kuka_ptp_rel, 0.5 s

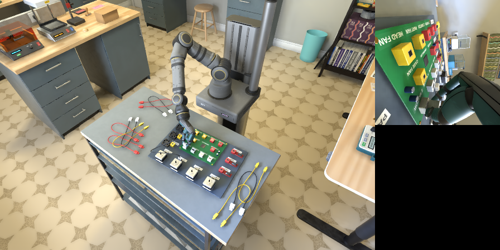R joints 67 50 71 124 55 10 -166, 509 95 897, 63 9 -77, 8 98 19, 5, tips 12 26 104, 13 50 106, 5 38 53. Torso joints 510. Base. Camera 1009 553 1758, -51 -45 -73, -62 78 -5

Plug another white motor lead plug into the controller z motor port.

PTP_REL {A1 0.55, A2 -1.01, A3 0.62, A4 0.36, A5 -0.24, A6 0.41, A7 0.41}
GRIP(0.0)
SET_thumb({thumb_x -7.2, thumb_y -25.0, thumb_z 12.1})
SET_index({index_x -5.5, index_y 23.1, index_z 12.0})
